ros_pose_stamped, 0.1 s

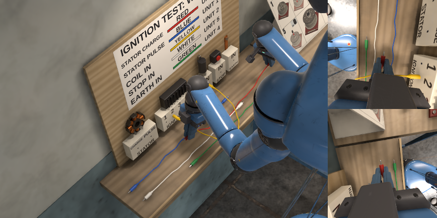R 513 -382 937, 1 -28 -96, -100 -3 0, 11. L 531 101 937, 3 28 -96, 99 -11 0, 11. Base. Camera -299 869 2397, 51 -41 -75, -73 -67 -12
right_pose: {position: {x: 0.5126, y: -0.3822, z: 0.9373}, orientation: {x: 0.712, y: -0.688, z: 0.101, w: 0.098}}
right_gripper: {position: 0.0107}
left_pose: {position: {x: 0.5313, y: 0.1012, z: 0.9368}, orientation: {x: -0.738, y: -0.659, z: -0.105, w: 0.095}}
left_gripper: {position: 0.0107}
base: {forward: 0.0000, left: 0.0000, turn_left: 0.000}

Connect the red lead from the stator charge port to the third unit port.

right_pose: {position: {x: 0.5095, y: -0.3815, z: 0.9392}, orientation: {x: 0.715, y: -0.685, z: 0.101, w: 0.096}}
right_gripper: {position: 0.0000}
left_pose: {position: {x: 0.5274, y: 0.1017, z: 0.9382}, orientation: {x: -0.741, y: -0.656, z: -0.109, w: 0.093}}
left_gripper: {position: 0.0000}
